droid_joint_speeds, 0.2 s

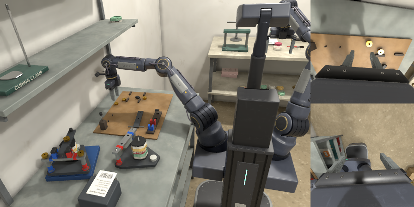R joints -24 19 7 55 -21 115 24, 419 -152 311, 0 0 -100, 0 -100 0, 110. L joints 46 38 -74 45 43 96 -5, 180 744 89, 0 -1 -100, 100 0 0, 48. Torso joints 355. Base. Camera -953 124 799, 81 26 -53, 27 -96 -7

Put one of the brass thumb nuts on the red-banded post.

[0.00, 0.00, 0.00, -0.02, 0.00, 0.01, 0.00, 0.00, 0.12, 0.33, -0.05, -0.30, 0.33, 0.01, 0.57, 0.56, -0.004, 0.000, 0.000, 0.00]
